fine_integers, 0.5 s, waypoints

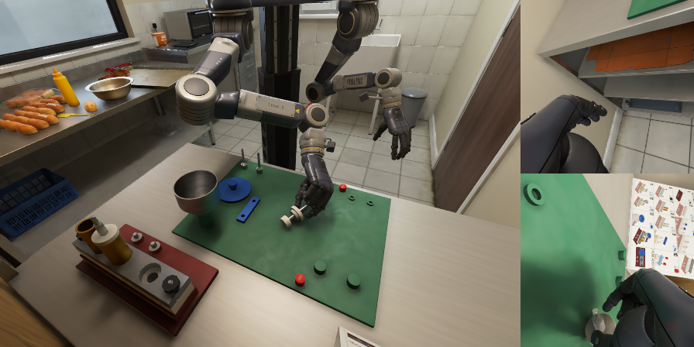R 516 -145 862, 19 -58 -79, 95 30 1, 15, tips 15 26 125, 15 69 126, 6 43 74, -10 40 66, -22 39 60. L 302 270 832, -9 0 -100, -100 0 9, 96, tips 15 12 123, 21 -106 124, 4 -106 125, -13 -107 122, -28 -104 102. Base. Camera 898 -341 1321, -76 17 -63, 26 96 -6
51607,-14515,86153,15167,20629,-5121,1524,1539,2565,12458,1540,6866,12593,632,4311,7417,-1012,3984,6626,-2161,3902,5993,30223,26993,83245,21729,-21790,-982,9600,1511,1199,12309,2106,-10567,12423,401,-10620,12530,-1251,-10690,12154,-2810,-10438,10221,0,0,0

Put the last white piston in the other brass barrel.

51466,-14270,86153,14454,19682,-5946,1526,1548,2575,12459,1532,6842,12588,626,4333,7373,-1017,3975,6627,-2059,3859,5948,30207,26951,83236,21731,-21790,-988,9600,1511,1199,12309,2106,-10566,12423,401,-10620,12530,-1250,-10690,12154,-2810,-10438,10221,3,18,-1
